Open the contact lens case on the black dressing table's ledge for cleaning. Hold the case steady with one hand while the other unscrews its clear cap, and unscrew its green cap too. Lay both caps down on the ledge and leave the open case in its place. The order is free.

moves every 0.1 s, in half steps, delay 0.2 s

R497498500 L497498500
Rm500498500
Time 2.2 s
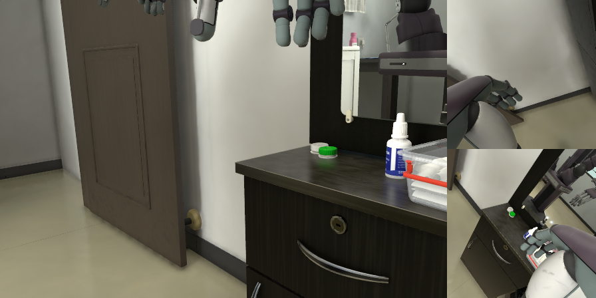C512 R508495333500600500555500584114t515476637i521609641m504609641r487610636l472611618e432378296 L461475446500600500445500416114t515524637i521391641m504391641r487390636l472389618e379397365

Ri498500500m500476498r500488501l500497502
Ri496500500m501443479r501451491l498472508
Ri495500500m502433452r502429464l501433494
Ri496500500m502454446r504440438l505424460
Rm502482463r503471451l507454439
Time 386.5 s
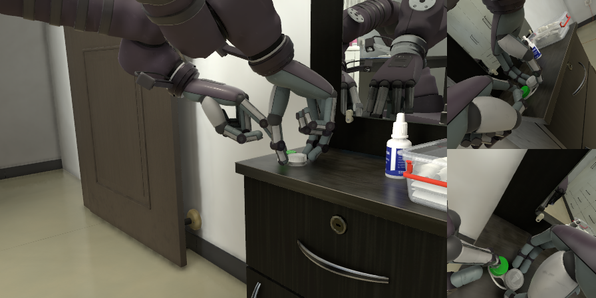C512 R529538407500600503592499539034t515518640i523566641m506566640r491532570l478532562e461450316 L506542423527596495405527516000t535411605i530381640m505469567r491471561l479469556e391475391

R497498500499592499500l500500501
R497498500499574499500
R497498500499548499500 Li496531506
hold
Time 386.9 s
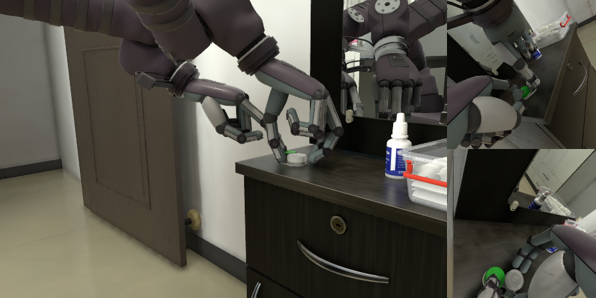C512 R529538407502600503598499481034t515517640i523566641m506566640r491532570l478532563e462453328 L507542423527596495405527516000t535411605i530381640m505469567r491471561l479469556e391475391

hold
hold
Li496531506
Li496532507
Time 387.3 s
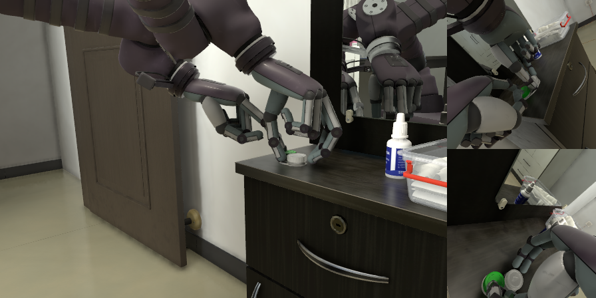C512 R529538407503600502596498471034t515517640i523566641m506566640r491532570l478532563e462454331 L507542423527596495405527516000t535411605i530381640m505469567r491471561l479469556e391475391

Rt500501500i500494500m500495501
hold
Ri500494500m500495500
Rt500504499i500499499m500500499l500500499 Li496533507
Rt501508498i500498498m500499498r500500498l500500497
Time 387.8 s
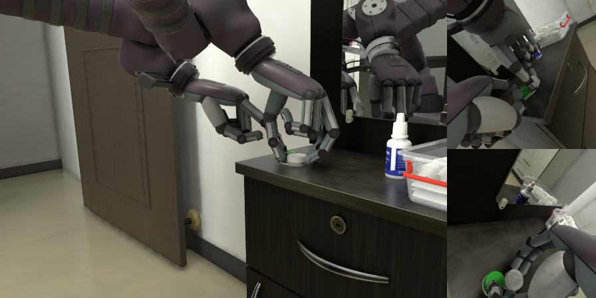C512 R529538407503600502596498471029t515517640i524561641m506561641r491532570l478532563e462455331 L507542423527596495405527516000t535411605i530381639m505469567r491471561l479469556e391475391

Rr500500496
Rt501508499i499496499m500497499l500500497
Ri499495499r500500496l500501497
Rt500508499m500496499r500501496l500501497
Rt500509499i499494499l500501497
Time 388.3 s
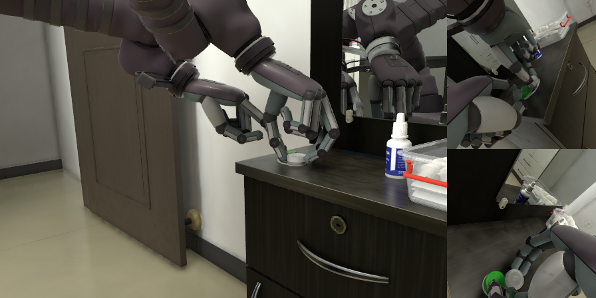C512 R529538407502600502596498471025t515522639i524562640m506561640r491532566l478532559e462455331 L507542423527596495405527516000t535411605i530381639m505469567r491471561l479469556e391475391

R500498500500488500500t501510498i499494498r500501497l500501497 Li496532507
R500498500500470500500m500496499r500501497l500501497e501492472
R500498500500444500500t501511498i499493498m500495499r500501497l500501497
R499498499500420500500r500501497
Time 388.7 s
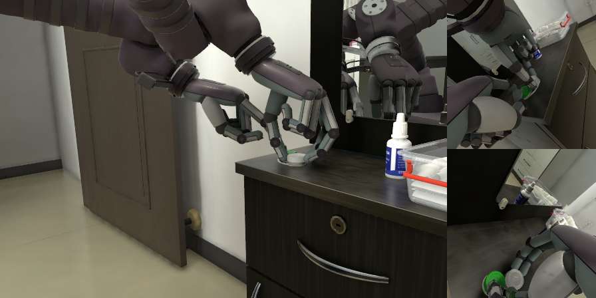C512 R529538407502600502596498472024t515522639i524561641m506560640r491533562l478533556e462454331 L507542423527596495405527516000t535411605i530381639m505469567r491471561l479469556e391475391

R499498499500404500500r500501498l499501498
R499498499500394500500r500502498l499501499 Li495531507
R499498499500400500500e501494439
R499498499501416499500
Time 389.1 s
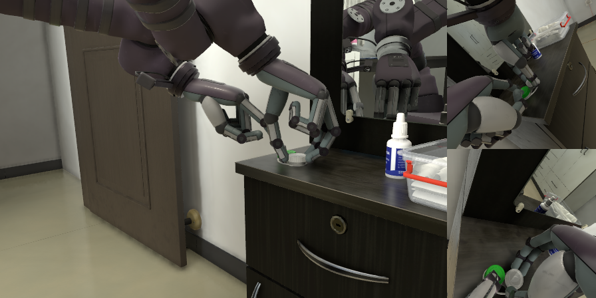C512 R529538407501600502599499516023t516523639i524561641m507560640r491535558l477535552e461451320 L507542423527596495405527516000t535411605i530382640m505469567r491471561l479469556e391475391

R499498499503440500500
R500496500503466500500
Rt500505499i499496499m500497499
R500498500t500499500i500499500m500499500
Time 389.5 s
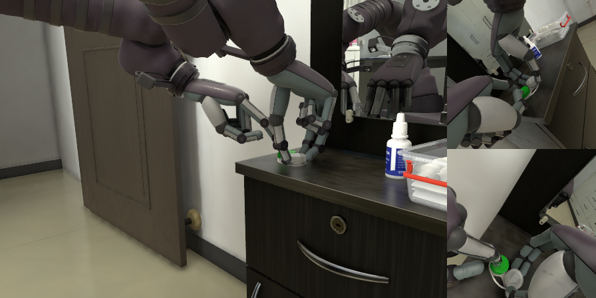C512 R529538407500600503582498557023t516523639i524561641m507560640r491536557l477535552e462451314 L507542423527596495405527516000t535411605i529382640m505469567r491471561l479469556e391475391

R499498499500498500500t500498500i500502500m500502500
Rt500496500i500504500m500505500 Li497532507
Ri500504500
Ri500503500
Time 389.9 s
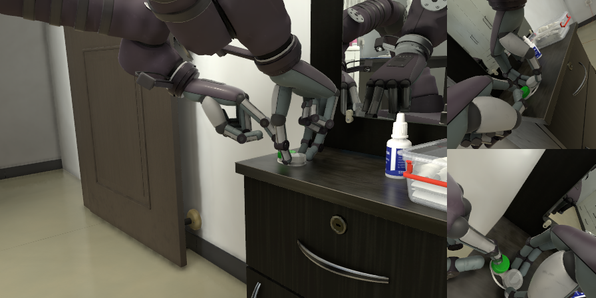C512 R529538407500600503580498560027t516520639i524563641m507561641r491536557l477535552e462451313 L507542423527596495405527516000t535411605i529382640m505469567r491471561l479469556e391475391

Rt499499500m500502500r500498505l501498504
Rr500496508l500498505
Rr500497509l500498506
Rr500499507l500499506
